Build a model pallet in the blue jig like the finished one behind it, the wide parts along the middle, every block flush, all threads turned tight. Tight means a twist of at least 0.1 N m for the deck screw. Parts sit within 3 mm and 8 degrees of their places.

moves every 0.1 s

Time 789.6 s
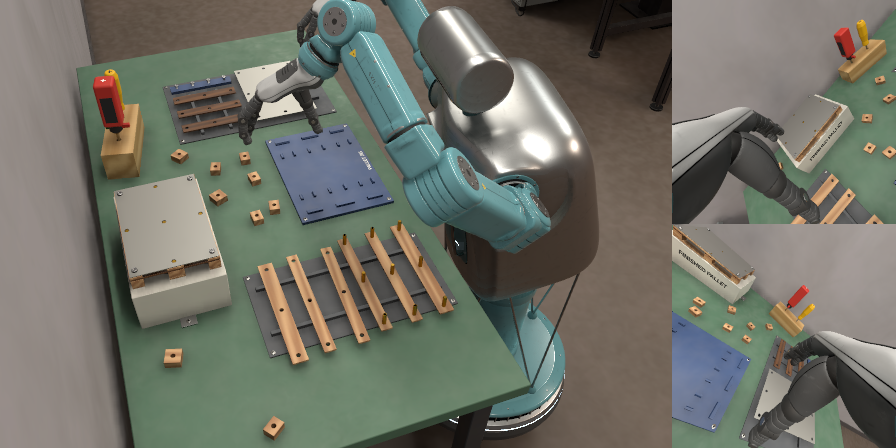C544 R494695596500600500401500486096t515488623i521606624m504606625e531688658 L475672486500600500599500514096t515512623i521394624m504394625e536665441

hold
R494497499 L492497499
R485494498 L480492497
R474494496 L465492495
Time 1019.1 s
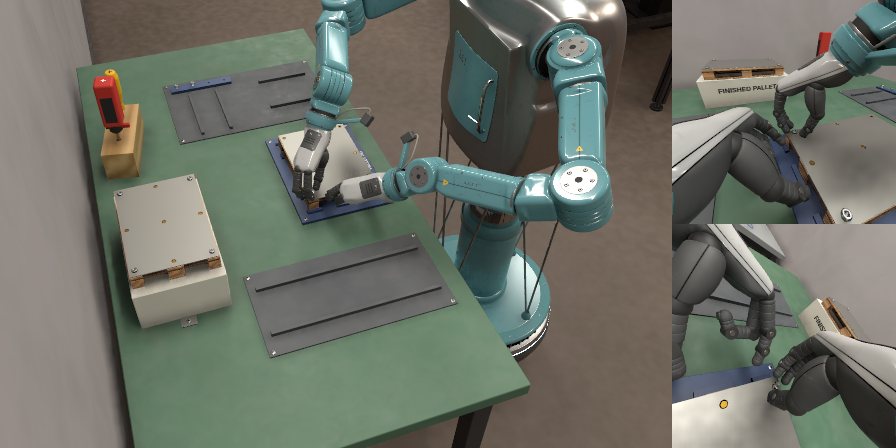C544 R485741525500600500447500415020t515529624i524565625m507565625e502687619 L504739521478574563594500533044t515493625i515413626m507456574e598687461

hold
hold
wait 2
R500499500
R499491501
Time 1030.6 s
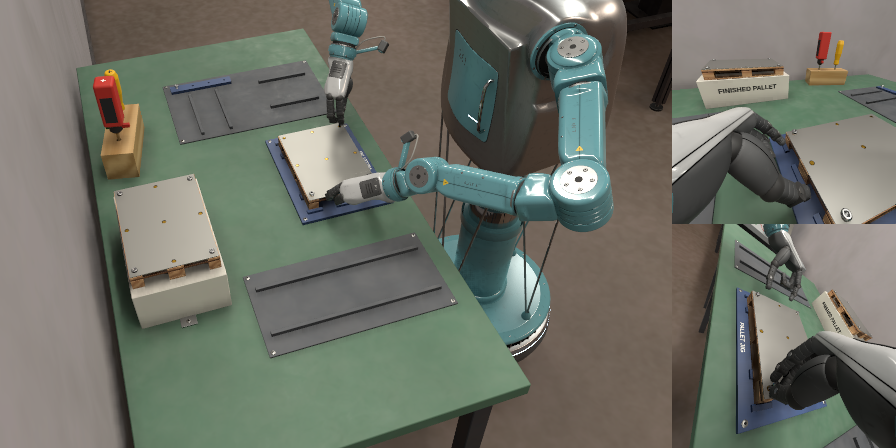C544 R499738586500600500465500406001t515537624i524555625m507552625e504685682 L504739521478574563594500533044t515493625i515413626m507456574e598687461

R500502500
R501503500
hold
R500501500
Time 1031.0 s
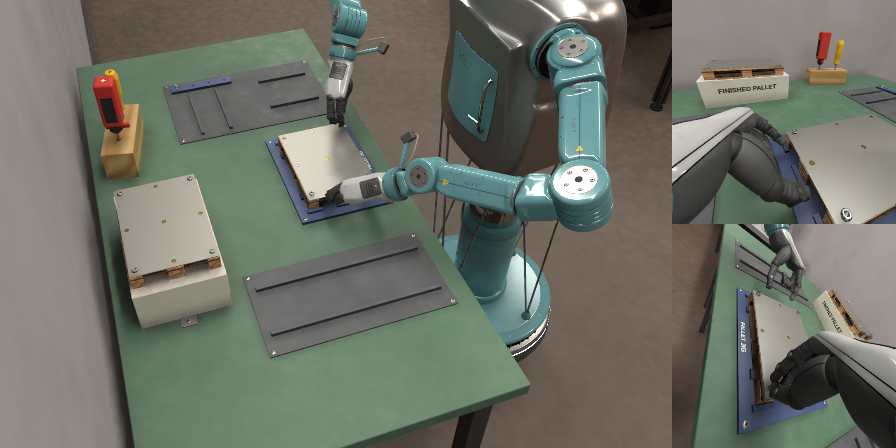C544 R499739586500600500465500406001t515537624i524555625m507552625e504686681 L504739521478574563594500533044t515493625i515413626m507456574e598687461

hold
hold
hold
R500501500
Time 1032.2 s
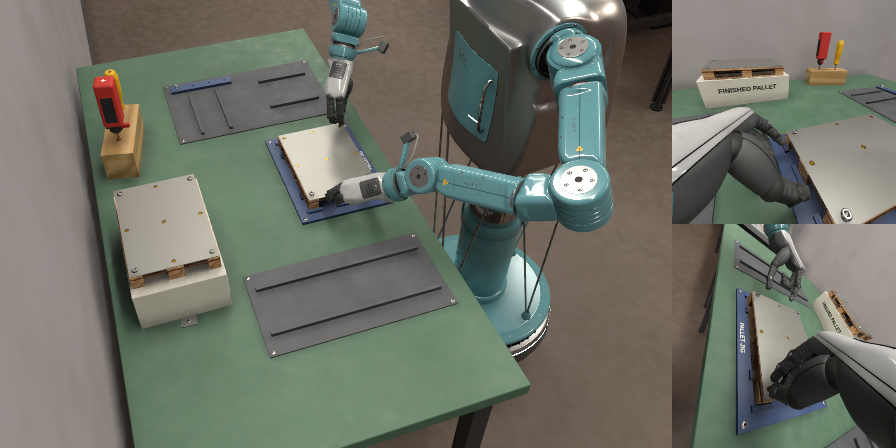C544 R499738586500600500465500406001t515538624i524555625m507553626e504685681 L504739521478574563594500533044t515493625i515413626m507456574e598687461

R500502500
R500503500
hold
hold
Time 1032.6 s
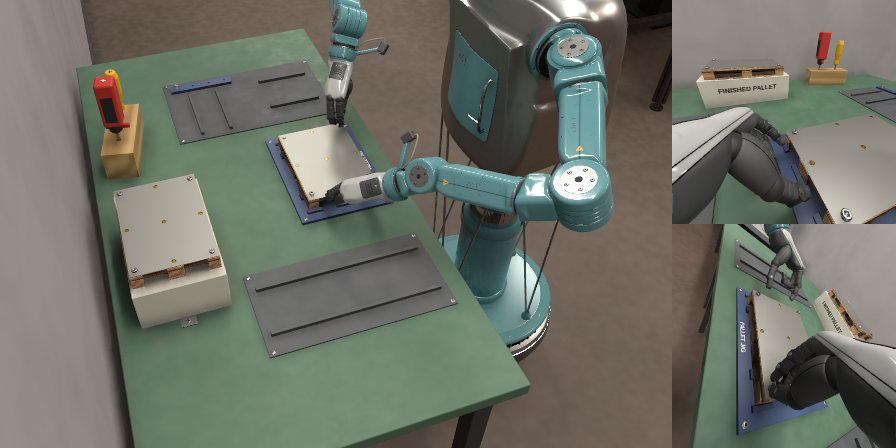C544 R499739586500600500465500406001t515537624i524555625m507552626e504686681 L504739521478574563594500533044t515493625i515413626m507456574e598687461

hold
R500499500t501507498i498494498m500498499
R500498500t501508498
R499498500t501507498
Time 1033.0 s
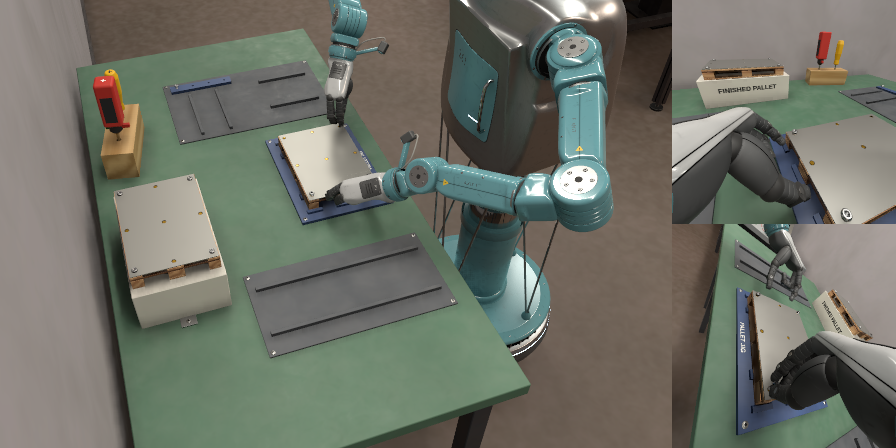C544 R499738586500600501465500406001t515538624i524555626m507552626e504686681 L504739521478574563594500533044t515493625i515413626m507456574e598687461

R498498500t501505498i499495498m500499499
hold
R499501500
R500503500
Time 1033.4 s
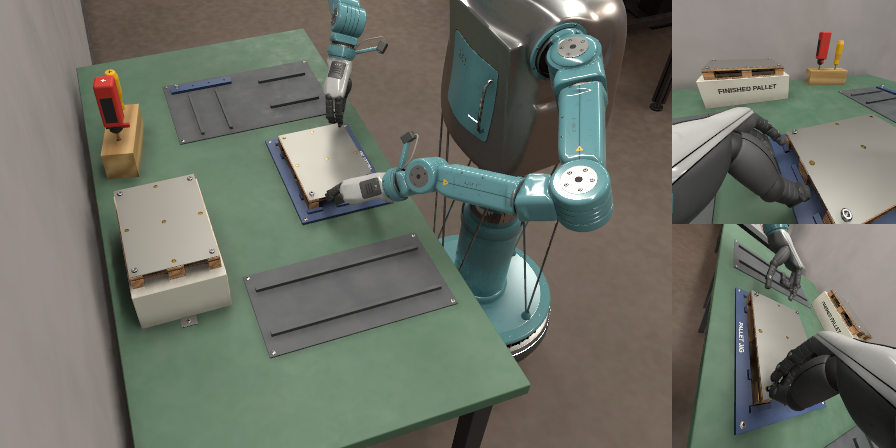C544 R499738586500600500465500406001t515537624i524555625m507552625e504685681 L504739521478574563594500533044t515493625i515413626m507456574e598687461

R500503501
R500502500
R500501500
hold
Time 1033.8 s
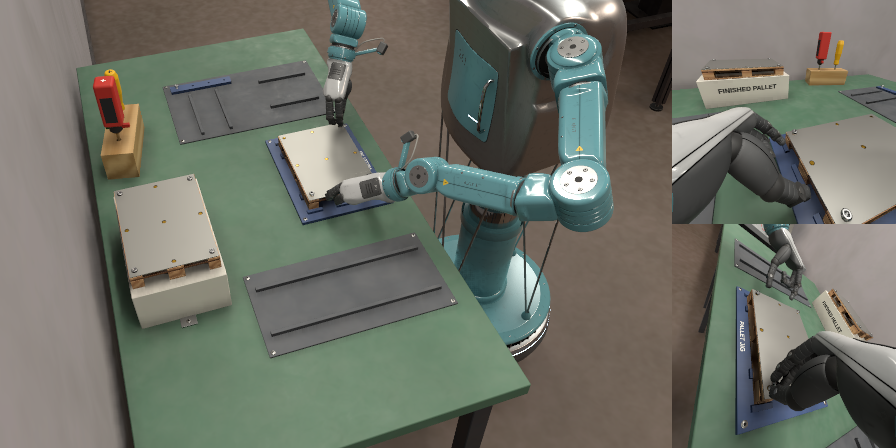C544 R499739586500600500465500406001t515537624i524555625m507552625e504686681 L504739521478574563594500533044t515493625i515413626m507456574e598687461

hold
hold
R500501500
hold
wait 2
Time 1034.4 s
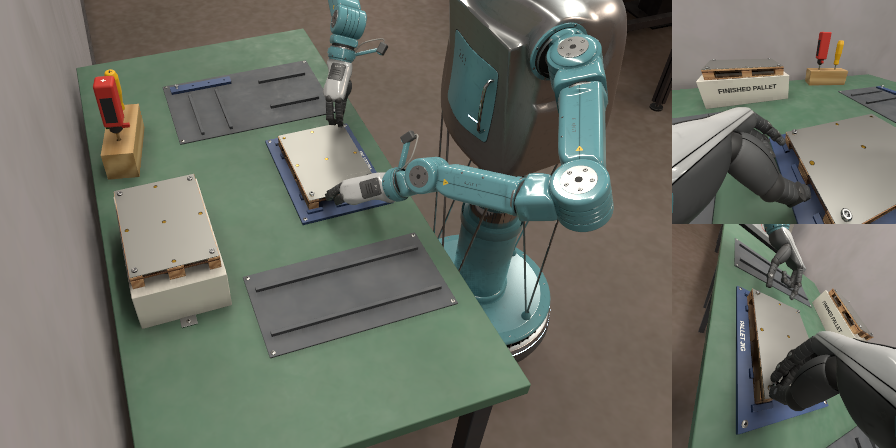C544 R499739586500600500465500406001t515537624i524555625m507552625e504686681 L504739521478574563594500533044t515493625i515413626m507456574e598687461

R501502501t500503499i499498499m500499500 L500496500
R501503501t500501500i500499500m500499500 L500493500
Rt500499500i500501500m500501500 L500490500
R500501500t500498500i500501500m500502500 L500489500
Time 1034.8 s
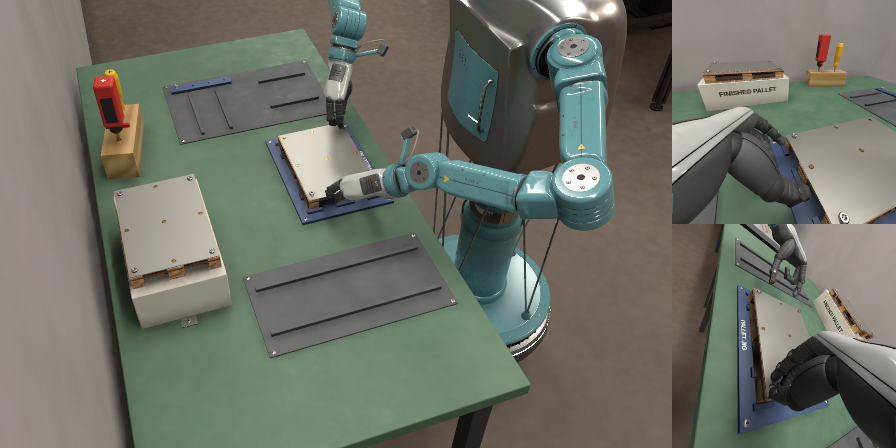C544 R499740586500600500465500406003t515536624i524556626m507552625e504686682 L504736521478574563594500533044t515493625i515413626m507456574e598686461

R500500500t500498500i500502500m500503500 L500489500
R499497500t500497500i500503500m500504500 L500490500
R495487500500501500500t500492500i500509500m500513500 L500491500
R487478499500503500500t500492500i500509500m500513500 L500492500
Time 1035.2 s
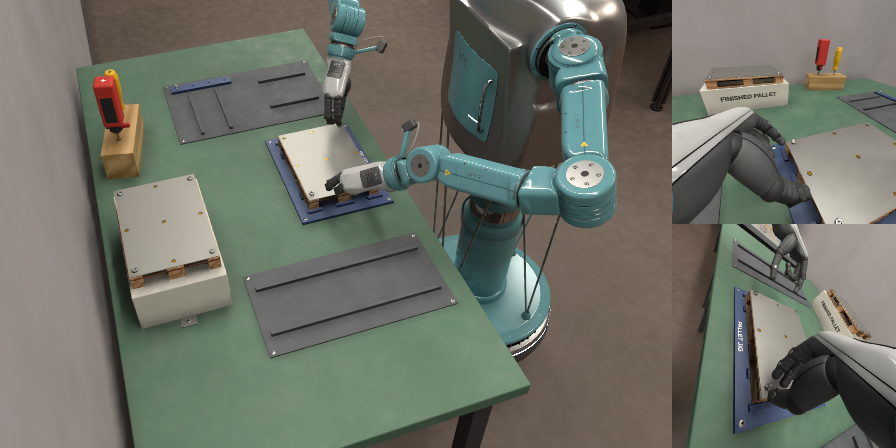C544 R498737586500600500464500407016t515530624i524562626m507561625e504685682 L504732521478574563594500533044t515493625i515413626m507456574e598684460

R468480499500508500500e496486497 L500495500
R451489499500512500500e495490493
R445497499500513500500m500501500e495496490
R448502498500513500500e495500488
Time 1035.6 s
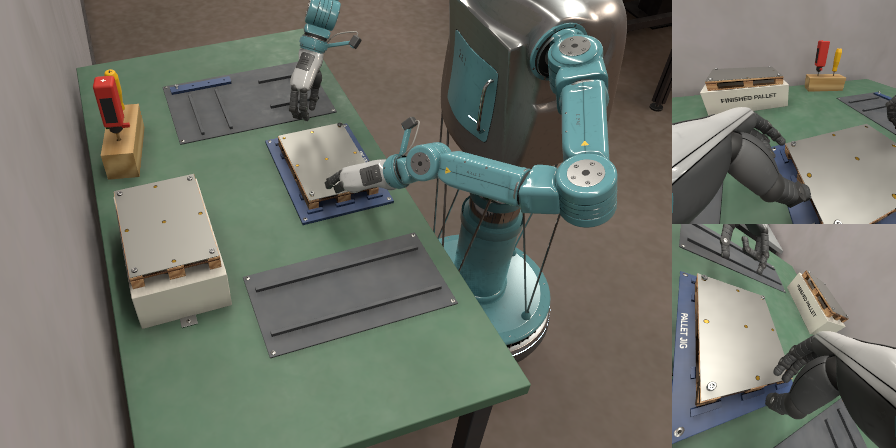C544 R478733586500600501449501414026t515526624i524567626m507568625e502682679 L504731521478574563594500533044t515493625i515413626m507456574e599683460

R458507499500510501500
R470512499500507501500
R484510500
R494504500
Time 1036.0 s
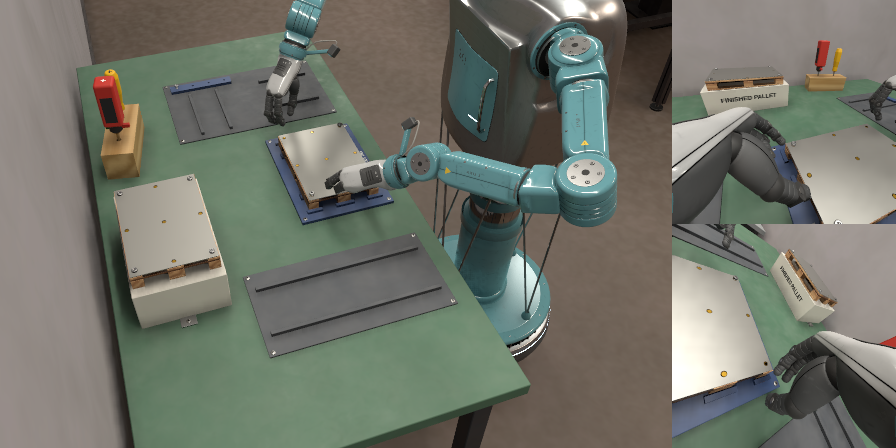C544 R467736586500600501442501419026t515526624i524567626m507568625e501683675 L504731521478574563594500533044t515493625i515413626m507456574e599683460

hold
hold
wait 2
B502498500
B507492498
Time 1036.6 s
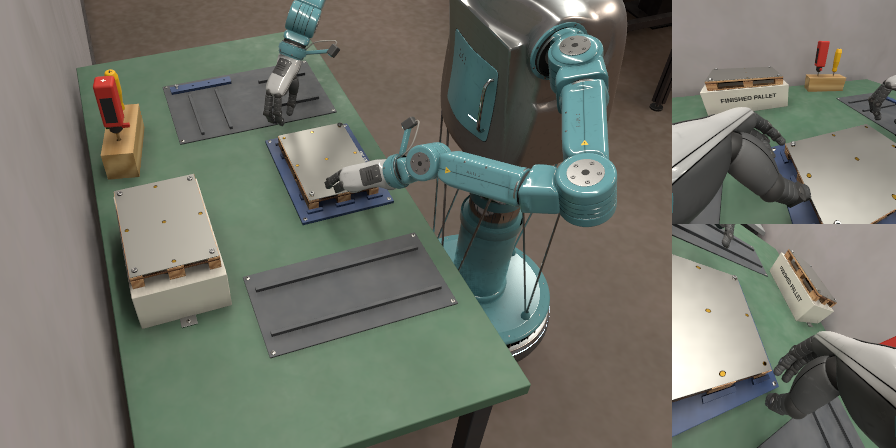C544 R466736586499600501442500419026t515526624i524567626m507568625e500683675 L503731521478574563594500533044t515493625i515413626m507456574e598683460

B515484494
B523476491
B531470489
B536464487
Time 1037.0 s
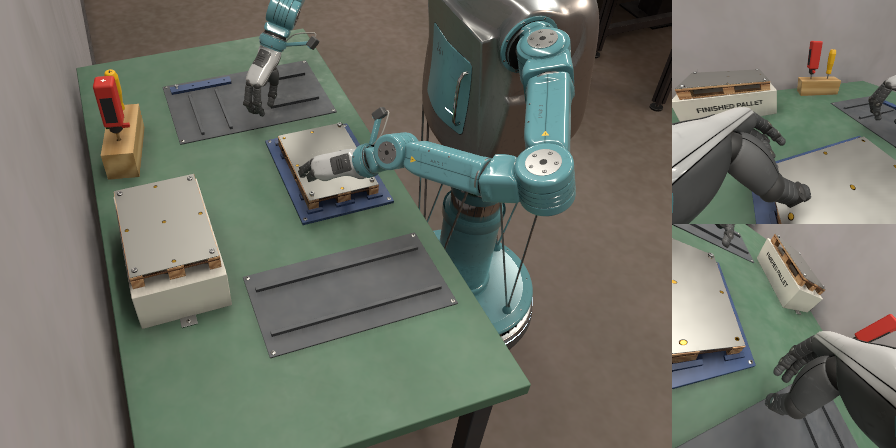C544 R452736597499600501440500420026t515526624i524567626m507568625e490683684 L487731531480574564595500530044t515493625i515413626m507456574e583683467

B540459485
B543455484
B546453483
B546453483
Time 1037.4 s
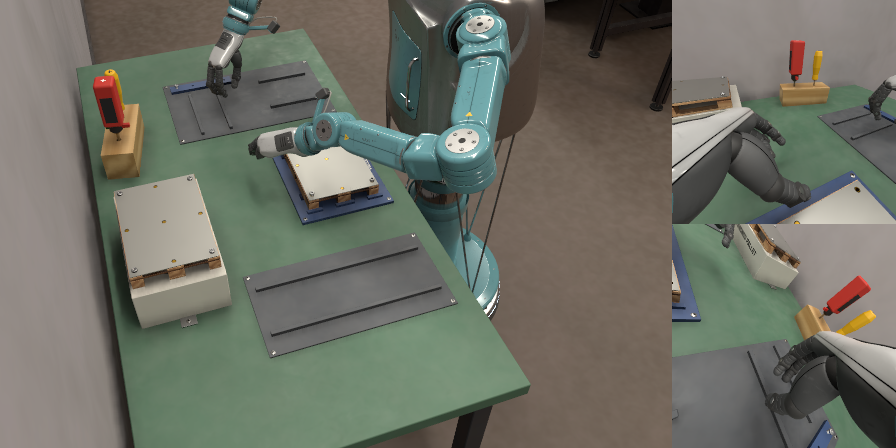C544 R427736617500600501436500423026t515526624i524567626m507568625e471683702 L459731550483574565597500525044t515493625i515413626m507456574e553683480

B545454484
B542457485
B538461486
B533466487
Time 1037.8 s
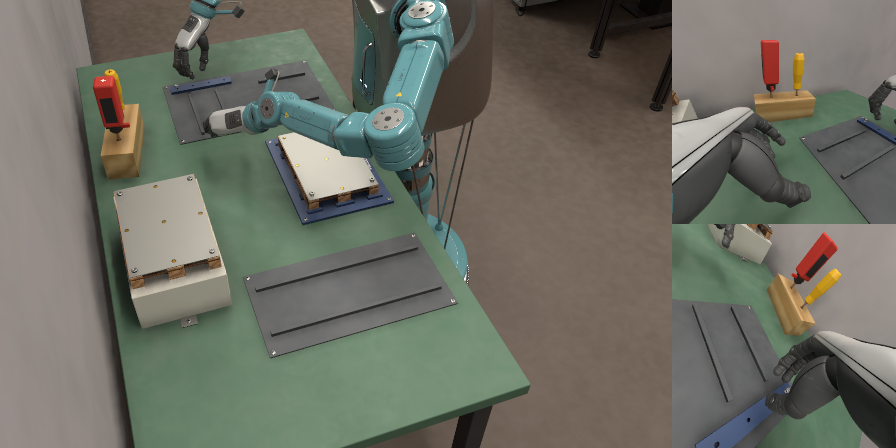C544 R405736637500600501432500426026t515526624i524567626m507568625e452683720 L434731569486574566598500521044t515493625i515413626m507456574e523683495

B527472490
B520479493
L501499499500500500500 B513487495
hold
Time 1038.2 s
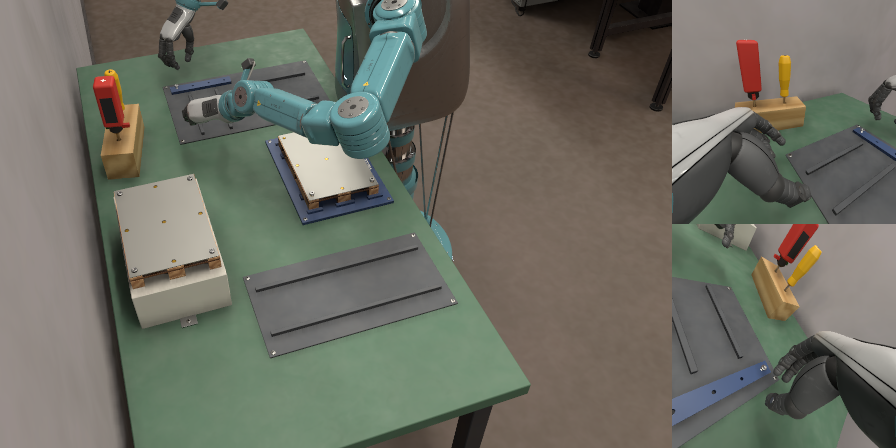C544 R396736647500600500431500428026t515526624i524567626m507568625e443683730 L423731577488574566598500519044t515493625i515413626m507456574e509683503

hold
hold
hold
hold
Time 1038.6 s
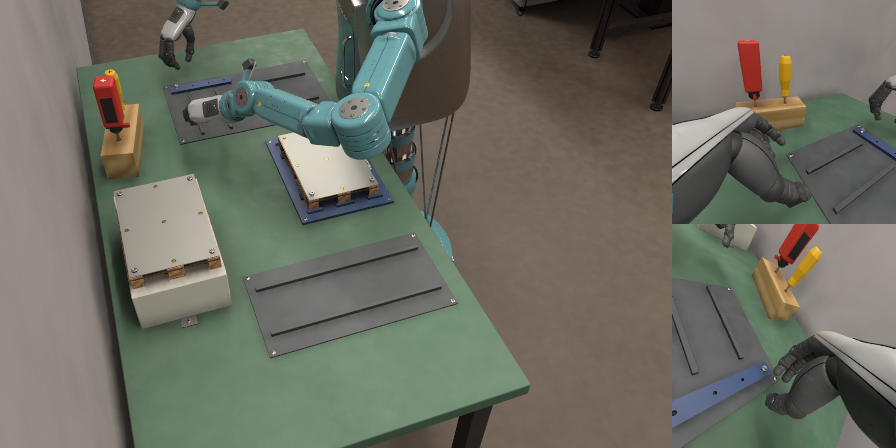C544 R397736646500600501431500428026t515526624i524567626m507568625e443683730 L424731577487574566598500519044t515493625i515413626m507456574e509683503

hold
hold
R497504492500501500500
R494509484
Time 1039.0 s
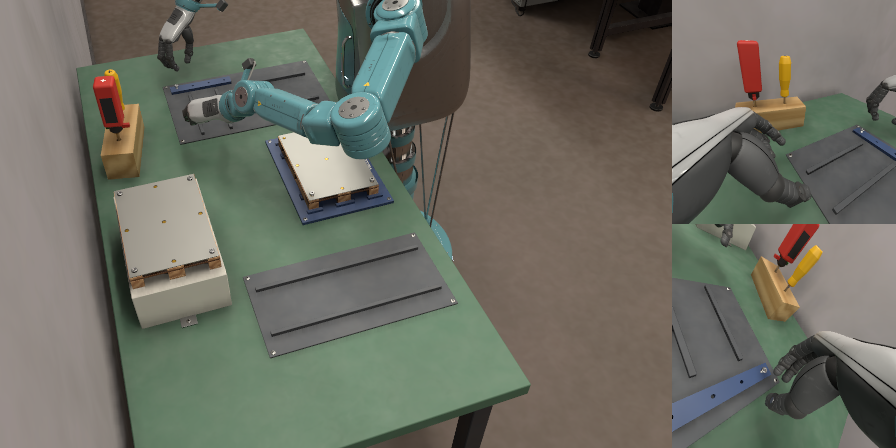C544 R396737644500600501430500428026t515526624i524567626m507568625e442683729 L424731577487574566598500519044t515493625i515413626m507456574e509683503

R493512479500502500500
R494512479499502500500
R496513485
R497512492500501500500
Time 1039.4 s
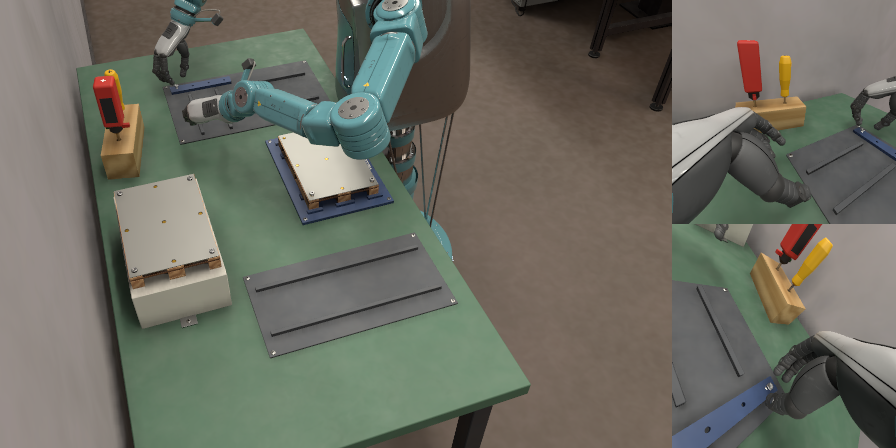C544 R393743637500600500429500430026t515526624i524567626m507568625e439687721 L424731577487574566598500519044t515493625i515413626m507456574e508683503

R499508497
hold
hold
hold
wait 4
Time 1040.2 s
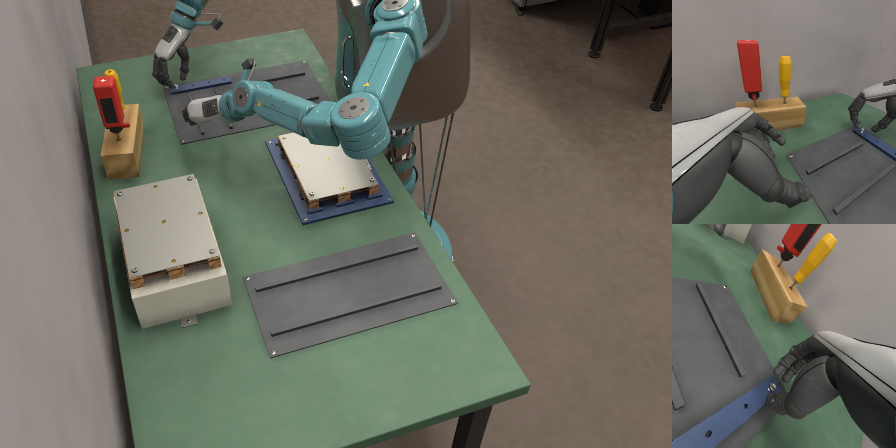C544 R393744636500600500428500430026t515526624i524567626m507568625e439688720 L424731577487574566598500519044t515493625i515413626m507456574e508683503

R500505499t500505500i500494500m500495500
R500510499
R500509499i500494500m500495500
R500504500t500504500i500494500m500495500
